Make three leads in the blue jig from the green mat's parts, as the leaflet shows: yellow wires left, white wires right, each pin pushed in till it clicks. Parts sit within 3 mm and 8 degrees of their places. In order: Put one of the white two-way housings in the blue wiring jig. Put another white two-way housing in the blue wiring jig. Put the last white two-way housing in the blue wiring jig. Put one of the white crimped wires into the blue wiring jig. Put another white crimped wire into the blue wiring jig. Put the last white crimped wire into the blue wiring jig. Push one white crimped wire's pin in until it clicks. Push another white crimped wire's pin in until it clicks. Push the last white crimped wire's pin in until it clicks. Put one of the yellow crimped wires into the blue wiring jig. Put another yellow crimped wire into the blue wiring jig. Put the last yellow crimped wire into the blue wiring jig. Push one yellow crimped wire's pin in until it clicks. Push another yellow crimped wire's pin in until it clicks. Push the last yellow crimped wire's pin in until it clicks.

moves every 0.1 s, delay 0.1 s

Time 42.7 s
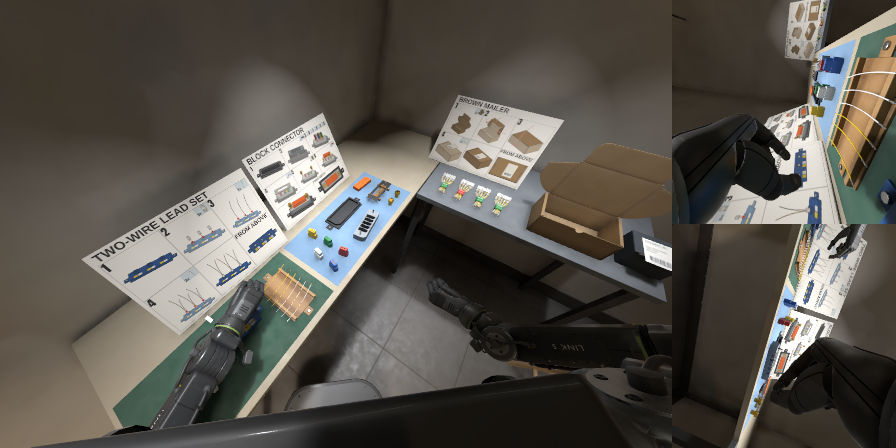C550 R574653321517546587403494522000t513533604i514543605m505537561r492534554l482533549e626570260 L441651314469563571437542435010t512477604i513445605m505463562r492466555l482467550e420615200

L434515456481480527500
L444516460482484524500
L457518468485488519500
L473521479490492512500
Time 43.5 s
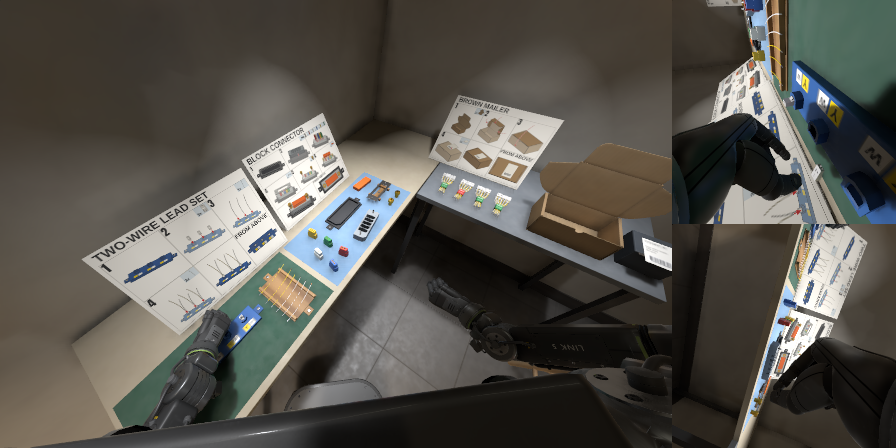C550 R574653321517546587403494522000t513533604i514543605m505537561r492534554l482533549e625570260 L415662297433560543448503414010t512477604i513445605m505463562r492466555l482467550e419609190

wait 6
L499500500
hold
hold
L495505503
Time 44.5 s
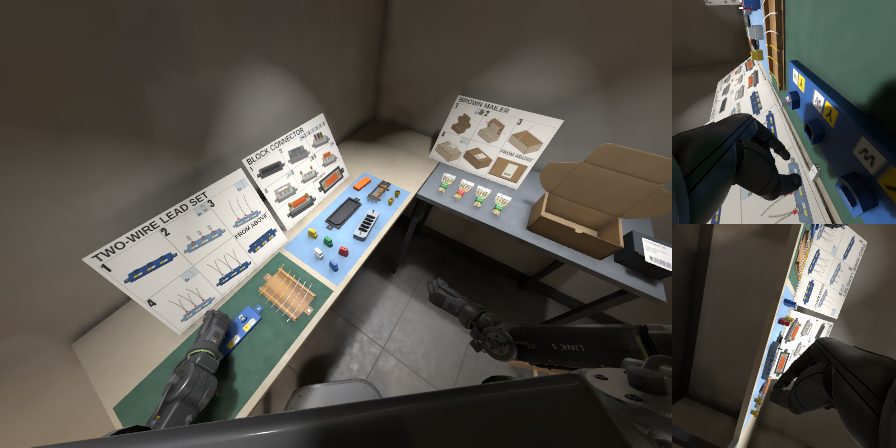C550 R574653321517546587403494522000t513533604i514543605m505537561r492534554l482533549e626570260 L415662297433560543448503414010t512477604i513445605m505463562r492466555l482467550e420610190

L491511505
L487515508499499500500
L486517508
L486516508
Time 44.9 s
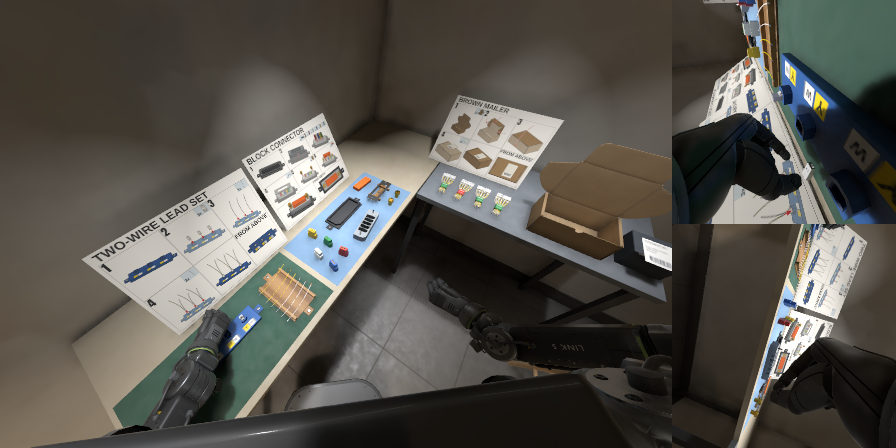C550 R574653321517546587403494522000t513533604i514543605m505537561r492534554l482533549e626570260 L412666299432560542449502414010t512477604i513445605m505463562r492466555l482467550e419611193

L488514507
L490511505
L493508503
hold
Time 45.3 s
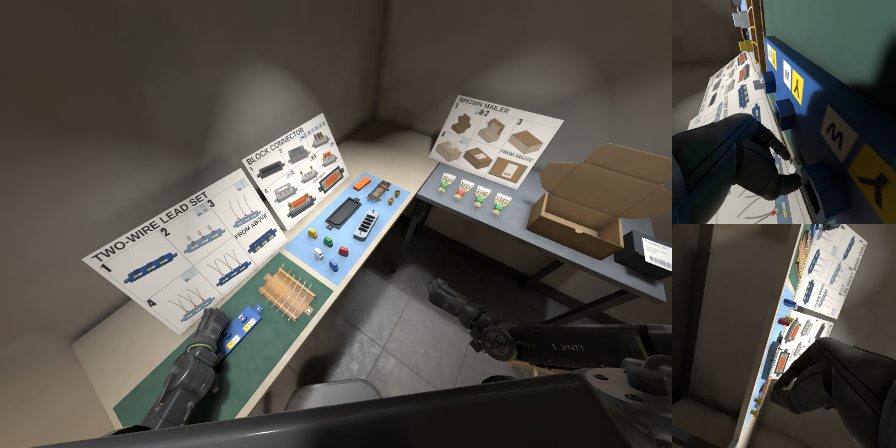C550 R575653321517546587403494522000t513533604i514543605m505537561r492534554l482533549e626570260 L409670301432561542449502414010t512477604i513445605m505463562r492466555l482467550e419613195

hold
hold
L499500500
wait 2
Lt500495500i500505500
hold
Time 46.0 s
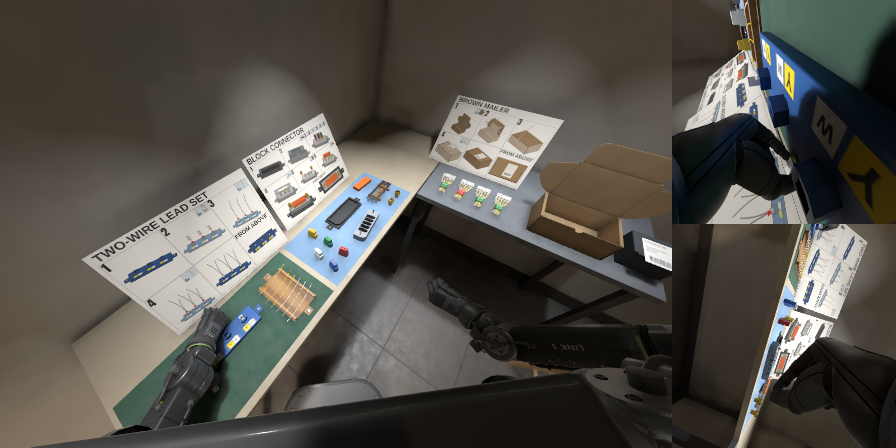C550 R574653321517546587403494522000t513533604i514543605m505537561r492534554l482533549e626570260 L409671301432561541449502414010t512477604i513445605m505463562r492466555l482467550e419613196

Lt500495500i500505500
Lt500496500i500506500
Lt500496500
Lt500499499i500502499
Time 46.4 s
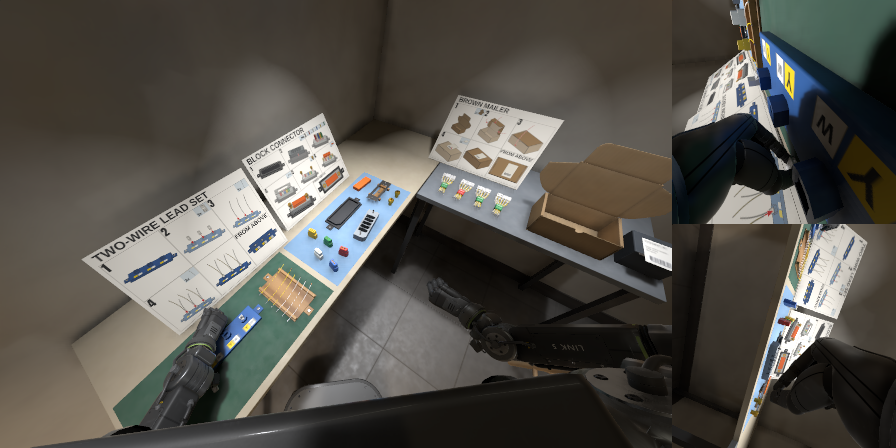C550 R574653321517546587403494522000t513533604i514543605m505537561r492534554l482533549e626570260 L409671301432561541449502414002t512472605i513451606m505463562r492466555l482467550e419613196

Lt500499499r500500499
Lm500500499l501500499
hold
hold
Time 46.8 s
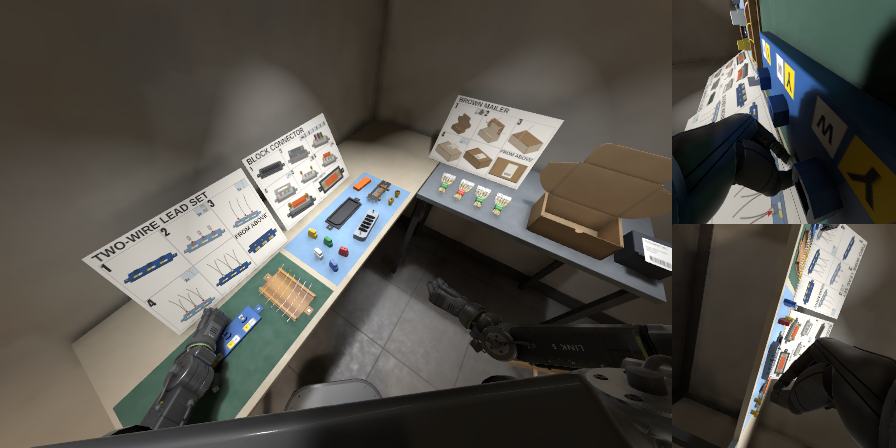C550 R574653321517546587403494522000t513533604i514543605m505537561r492534554l482533549e626570260 L409671301432561541449502414002t512472604i513451605m505463561r492466555l482467549e419613196

L501494498
L504488497
L508483494
L511481492500501500500t501499500
L512483491
